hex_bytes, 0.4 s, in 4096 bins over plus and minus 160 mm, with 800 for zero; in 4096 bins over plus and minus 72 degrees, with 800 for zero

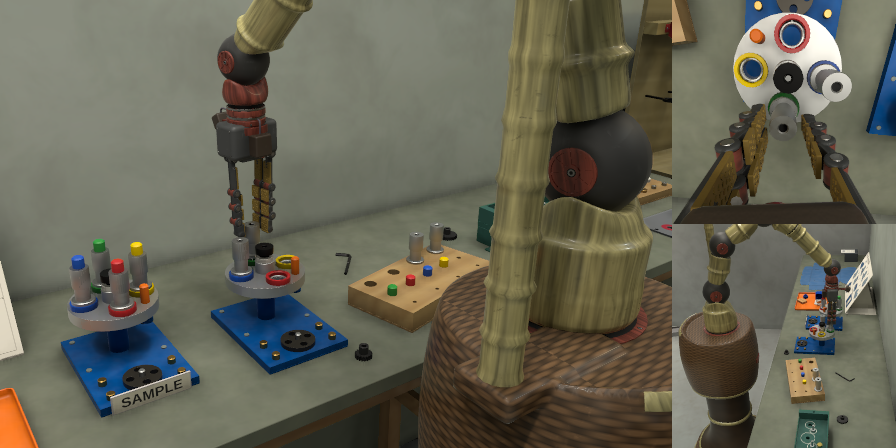R -143 440 1101, 1 100 0, -73 1 -68, 36. Base. Camera 618, 0 37 93, 100 -1 0

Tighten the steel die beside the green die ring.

800800800800800800FF5800800800
